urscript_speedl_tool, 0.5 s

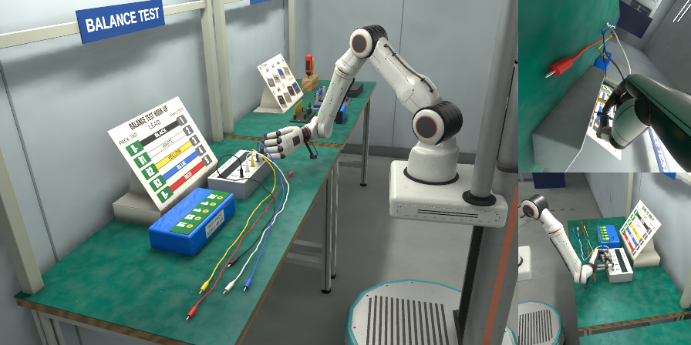R -46 653 1607, -97 20 16, -18 -7 -98, 0, tips 24 53 155, 26 78 157, 10 64 89, -14 60 80, -32 59 72. Base. Camera 756, -2 42 91, 100 5 0

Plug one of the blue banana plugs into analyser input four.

speedl(in_tool([0.000, 0.000, 0.000, 0.00, 0.00, 0.00]), a=5)
rq_move(255)
set_thumb([0.002, 0.017, -0.009])
set_index([0.003, -0.016, -0.009])
set_middle([0.000, 0.000, 0.000])
set_ring([0.000, 0.000, 0.000])
set_little([0.000, 0.000, 0.000])
set_base([0.000, 0.000, 0.000])
